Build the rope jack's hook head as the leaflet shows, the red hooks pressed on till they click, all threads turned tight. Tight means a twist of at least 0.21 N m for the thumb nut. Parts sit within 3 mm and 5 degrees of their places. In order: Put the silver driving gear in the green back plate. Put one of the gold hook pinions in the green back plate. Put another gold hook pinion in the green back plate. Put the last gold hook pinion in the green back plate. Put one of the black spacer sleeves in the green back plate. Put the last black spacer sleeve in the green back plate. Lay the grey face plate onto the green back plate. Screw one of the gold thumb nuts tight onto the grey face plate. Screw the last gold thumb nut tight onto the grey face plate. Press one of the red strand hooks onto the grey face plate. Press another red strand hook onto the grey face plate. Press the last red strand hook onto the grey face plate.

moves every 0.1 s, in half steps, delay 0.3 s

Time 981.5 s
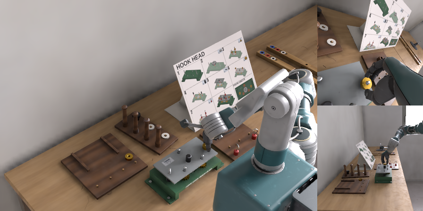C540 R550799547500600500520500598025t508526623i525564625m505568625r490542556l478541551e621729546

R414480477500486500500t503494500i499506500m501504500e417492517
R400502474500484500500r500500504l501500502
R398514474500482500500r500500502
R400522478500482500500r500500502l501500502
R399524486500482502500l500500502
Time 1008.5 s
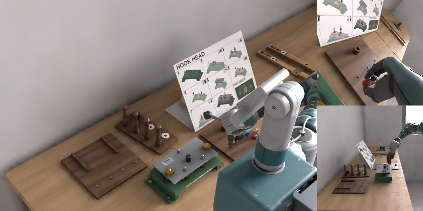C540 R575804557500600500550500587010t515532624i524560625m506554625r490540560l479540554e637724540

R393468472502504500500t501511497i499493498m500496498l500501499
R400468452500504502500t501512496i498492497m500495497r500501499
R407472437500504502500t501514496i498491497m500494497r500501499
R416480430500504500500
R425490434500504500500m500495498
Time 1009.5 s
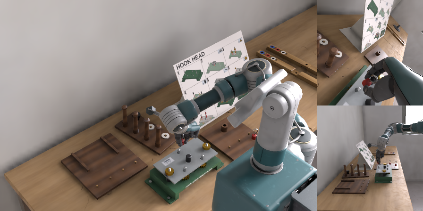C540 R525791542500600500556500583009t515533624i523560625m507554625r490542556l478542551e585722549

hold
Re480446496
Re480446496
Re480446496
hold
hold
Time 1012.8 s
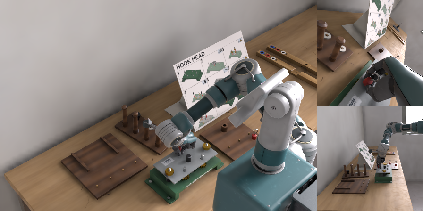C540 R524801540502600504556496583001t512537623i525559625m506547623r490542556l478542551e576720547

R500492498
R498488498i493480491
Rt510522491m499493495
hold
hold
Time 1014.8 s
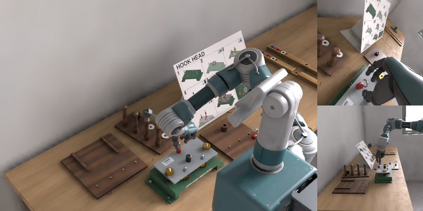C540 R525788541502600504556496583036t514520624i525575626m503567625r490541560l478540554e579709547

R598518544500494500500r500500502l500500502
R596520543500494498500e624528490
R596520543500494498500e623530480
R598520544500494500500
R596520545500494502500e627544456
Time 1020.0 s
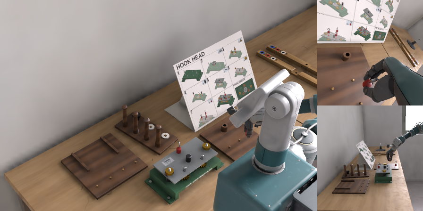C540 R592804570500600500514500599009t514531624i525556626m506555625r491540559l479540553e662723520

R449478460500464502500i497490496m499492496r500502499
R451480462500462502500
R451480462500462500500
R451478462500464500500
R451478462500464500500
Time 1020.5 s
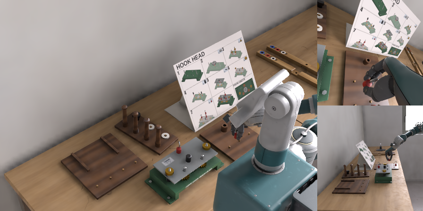C540 R579798560500600500481500598009t514532625i525556626m506555625r490542556l478542551e662723520

R451480462500464502500
R449480462500462502500
R451480460500462500500
R449478460500462500500
R446480456500464500500
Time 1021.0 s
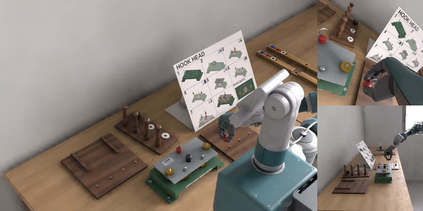C540 R567794552500600501452500588009t514532625i524556626m505555625r490542556l478542551e659723523

R442484456500464500500
R442492454498464500500
R444504456498466502500
R455514465500472502500
R474520478500482500500
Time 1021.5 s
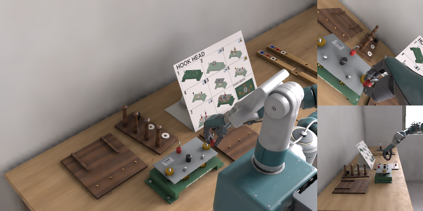C540 R554789541500600501426500567009t514532625i524556626m505555625r490542556l478542551e653722529

R491518489500490500500
R498512494
R500506496
hold
R500500498500498500500
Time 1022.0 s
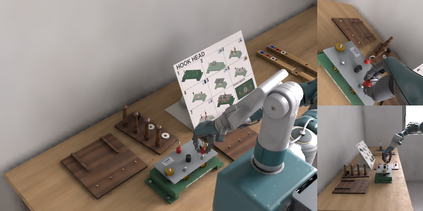C540 R544792535500600500413500549009t514532625i524556626m505555625r490542556l478542551e645722535

hold
hold
hold
R500504494498500504500
R502512494497500508500
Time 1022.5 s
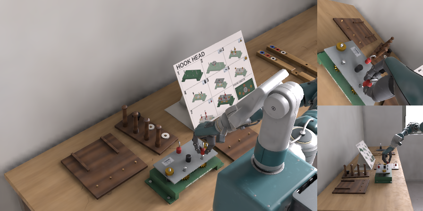C540 R544793535500600500412500548009t514532625i524556626m505555625r490542556l478542551e645723535

R504516496499500508500
R502514496
R500516496t501517495i497489496m500493497
R498518496
R500514496
hold
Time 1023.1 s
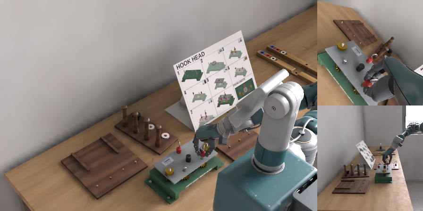C540 R544796534495600499413496548009t514532625i524556626m505555625r490542556l478542551e647724534

hold
R500502498t502520493i497487495m500491496
R500504498t503528489i496483493m500487494
R500510496m500487493
R500516496t504529488i497483492
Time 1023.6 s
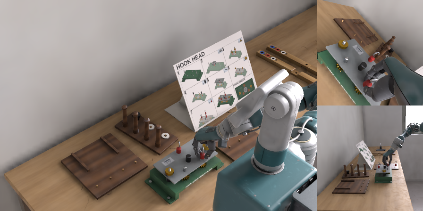C540 R544799534495600499412496548009t514532625i524556626m506555625r490542556l478542551e646724534

R502520496
R502522494498500498500
R502522494t505530488i496486494
hold
hold
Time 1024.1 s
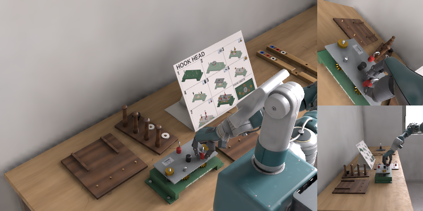C540 R544800535494600500413495548008t513531624i525554625m508555625r490542556l478542551e645725535

R504508494
R503498492
R501494492
R500490494
Rm496485492
hold
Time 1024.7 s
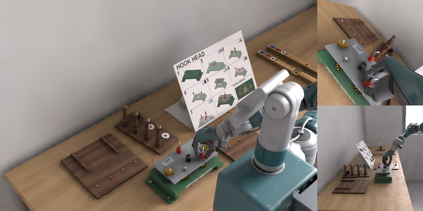C540 R544800535495600499413496548008t513532624i526554625m509555625r490542556l478542551e645725535

hold
Rt506527489i494483493m503493496
Rt504520493i495487495m502495498
Rt501507498i498495498m500498499
R498494496500502500500t499499500i499499499m498500499
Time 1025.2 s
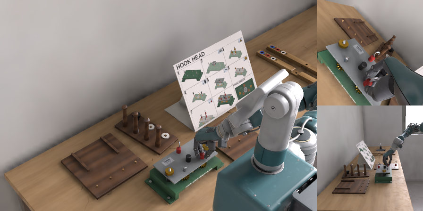C540 R544799534495600498413497548002t512534624i526556626m502548622r490542556l478542551e646725534

Rt499498500i500500499m499501499
R500494496i500501500m499502500
R500484496t500499500i500502500m499502500
R500470498t501496500i500507500m499508501r500499502l500499502
R500446498t502490499i499512499m502516501r500499504l501498503
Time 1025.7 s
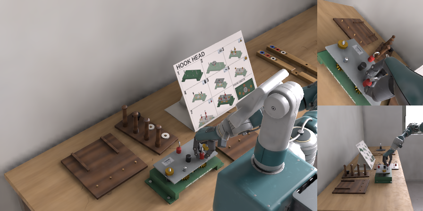C540 R544799534495600498413497549006t512533624i527558626m502550623r490542556l478542551e646725535

R504432498t502485499i499515499m503521502r500497505l501498506
R516440505500514500500t502484500i499516500m502520502r500499506l500500504
R533460511500528500500t501488500i498513500m503516501l500500503
R543482515500536498500r500501503l500500502
R547498516502536498500t500498500r500500502
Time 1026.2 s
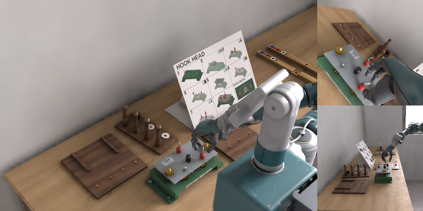C540 R544788534495600498413497549031t514522624i526570625m503567624r490541560l479540555e648722533

R545508514500536498500m501501500r500500502l500500501
R543510515500536498500
R541510515500536498500l500499501
R541512515500536498500
R539514517500536498500
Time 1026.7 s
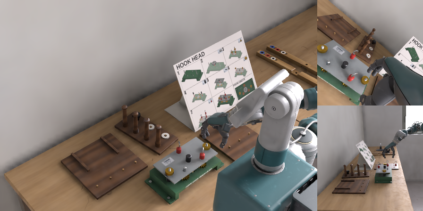C540 R555784538495600500431497572057t515511624i524583625m506583625r490540565l478540558e656722526

R539514515500536498500
R539514515500536498500l501500500
R539512513500536498500
R537512511502536498500
R537510509502538498500
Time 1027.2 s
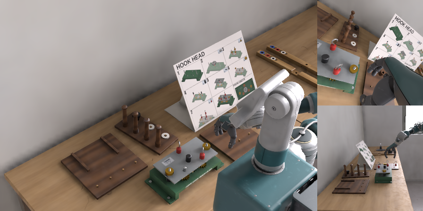C540 R566787543497600500458498591057t515511624i524583625m506583625r490540566l478539559e660722522

R537510509500538498500
R539512511500536498500
R539512513500536498500
R539512513500536498500
R539512513500536498500
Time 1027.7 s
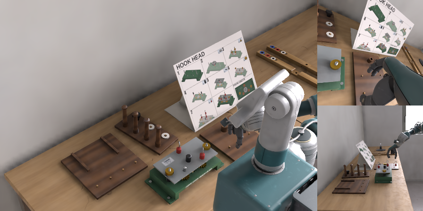C540 R576790547498600501490498600057t515511624i524583625m506583625r490540566l479539559e661722521

R539514515500536498500
R541514515500536498500
R541514515498536498500
R543516515498536500500
R543516517500536500500
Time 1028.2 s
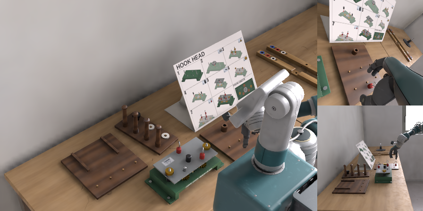C540 R587794551499600501523499597057t515511624i524583625m506583625r490540566l479539559e661722521

R543518515500536498500
R539520513500532498500
R529520508500522498500
R516514505500512500500
R506508502500506500500
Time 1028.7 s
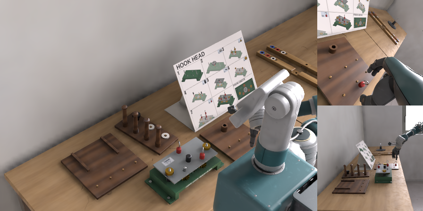C540 R598799555500600500553500585057t515511624i524583625m506583625r490540566l479539559e662722520

R504504500500504500500
R502502498
hold
hold
R498510496t500503500i500497500m500497500
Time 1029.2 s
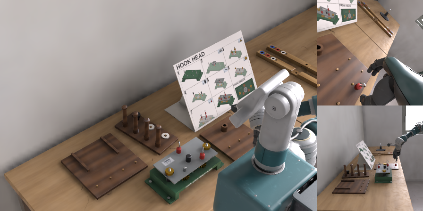C540 R603802557500600500563500578057t515511624i524583625m506583625r490540566l479539559e661723521

R498522496t500505500i500495500m500495500
R500530498t500505500i500495500m500495500
R500532498t500505500i500495500m500495500
R500534496t500504500i500495500m500495500
R500534496t500504500i500495500m500495500
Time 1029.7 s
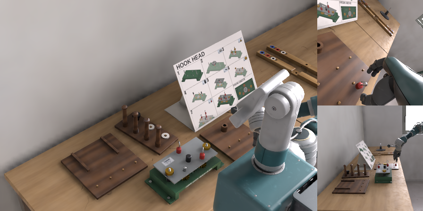C540 R603806557500600500563500577050t515514624i524579625m506579625r490540566l479539559e661723522

R500532498t500503500i500495500m500495500
R500528498t500504500i500495500m500495500
R500522498i500495500m500495500
R500516496t500504500i500495500m500495500
R500508496t500504500i500495500m500495500
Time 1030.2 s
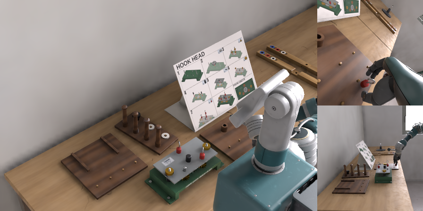C540 R603814557500600500563500577036t515520624i524572625m506571625r490540566l479539559e657725525

Rt500504500i500495500m500495500
Rt500504500i500495500m500495500
Rt500504500i500495500m500495500
Rt500504500i500495500m500495500
Rt500504500i500495500m500495500
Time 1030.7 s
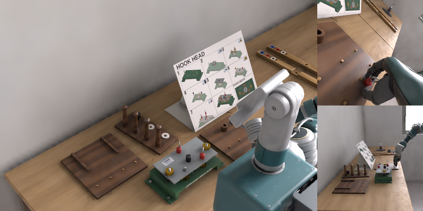C540 R603818557500600500563500578023t515525624i524564625m506563625r490540566l479539559e656726526

Rt500504500i500494500m500495500
Rt500499500i499499500m500494500
R500500498t500504499i499498499m500498499
Rt501511497i499496498m500497497r500500498l500500498
Rt501516496i499494498m500496497r500500497
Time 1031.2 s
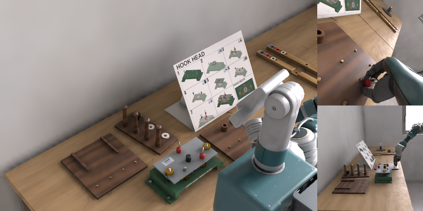C540 R603817557500600500563500577013t515529625i525557626m506557626r490540566l479539559e656726526

Rt501512497i499495498m500497498r500500497l501500497
R500492498i499494498m500496498r500500497
R500478498r500500497l501501498
R490456495500494500500r500500497l500500498
R475436490500486500500
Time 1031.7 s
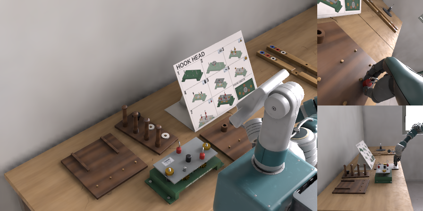C540 R603818557500600500563500578011t515531624i524558626m506556625r490540563l479539557e656726526

R451426484502480500500r500500497l500500498
R428428476500474500500
R409438471500470500500t501512497i498493498m499495498r500501497l500501498
R401446470500468500500t502514496i498492497m499494498
R399450466500468500500t502515495i498491497m499494497l500501499e440500549
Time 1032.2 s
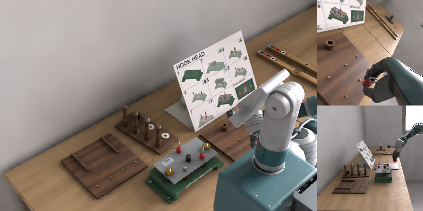C540 R596804555500600500555500584010t515531624i524558626m506556625r490540559l479540554e658724524

R399452462500466500500t501510497i498493497m500497498r499501499l500501499
R400454458500464500500m500498499
R402454452500464500500i498492497r500502499l500501499
R404454447500464500500
R407452443500466500500
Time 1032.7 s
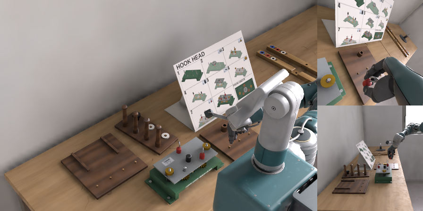C540 R570790547500600500528500596009t515532624i524558626m506554624r490541557l478541551e644724535

R409454439500466500500
R411456435500466502500e404480528
R412476433498466500500e403486522
R414504432498468500500e401498516
R429540443500470500500
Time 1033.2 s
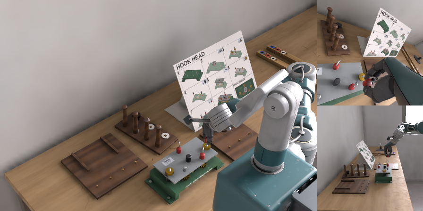C540 R546778533500600501496499600009t515532624i524558626m506555625r490543556l478542551e621723546

R453572462500472502500t501510497i498491497
R478578480500478502500t502512497i498490497m500497499
R495560490500486502500t502514496m500496498
R500536496500492500500i498489496
R500518498t502515495i498488496m500495498
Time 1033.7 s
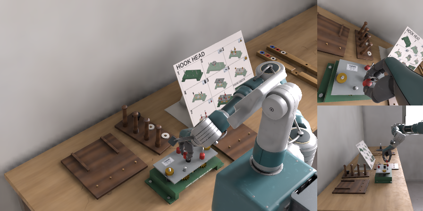C540 R528786520500600500469500595009t515532624i524558626m506555625r490543556l478542551e598725550

R500508498t501510498i498490497m500497500
R500502496500500502500
Rt502510497
Rt502511497
hold
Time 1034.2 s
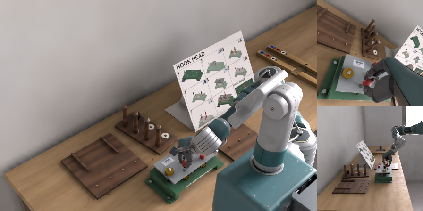C540 R528794520500600500464500593009t514532624i525558626m506554625r490543556l478542551e598730549

hold
R502504498504500504500
R504510496508500505500
R504514494
R502516494504500502500
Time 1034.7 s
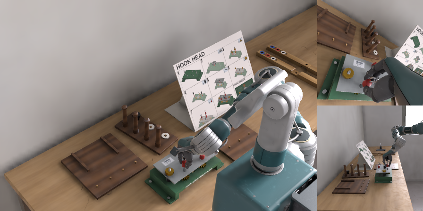C540 R528794520499600500464499593009t514532624i524557626m506554626r490543556l478542551e598730549

R500518496
R500520498
hold
R500504496
hold
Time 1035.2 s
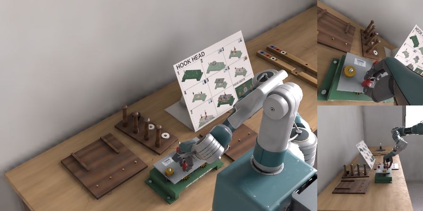C540 R528797519497600505464495593009t514532624i524557626m506554626r490543556l478542551e597733549

hold
R500502498t503514496i497490496m500497498r499500500
R500504498t504519494i497487495m500494497
R500510498t504520493m500494497
R500516498t504523492i497485494m500493497
R500518498t505525490i496484493m500493496
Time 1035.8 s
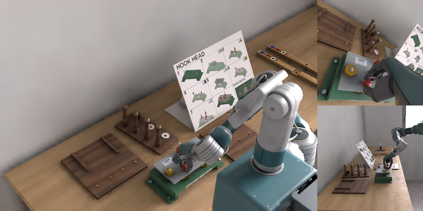C540 R528799519497600505464495593009t514532624i524557626m506554625r490543556l478542551e597734549

R500520498t505527489i496482492m500492496
R500520496t506527489
Rt507527489m500494497
Rt505526489i496485494m499491495
hold
